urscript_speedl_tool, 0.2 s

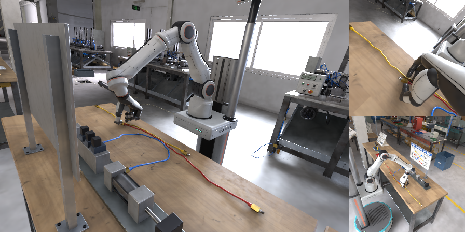R -237 433 964, -17 98 -1, 48 9 87, 12, tips 24 43 155, 24 91 156, 9 62 105, -14 57 94, -30 55 84. Base. Camera 445, 4 35 94, 99 -11 0

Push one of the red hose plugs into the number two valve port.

speedl(in_tool([-0.004, -0.032, 0.017, 0.00, 0.00, 0.00]), a=5)
rq_move(235)
set_thumb([0.001, 0.005, 0.000])
set_index([0.000, 0.000, 0.000])
set_middle([0.000, 0.000, 0.000])
set_ring([0.000, 0.000, 0.000])
set_little([0.000, 0.000, 0.000])
set_base([0.000, 0.000, 0.00])
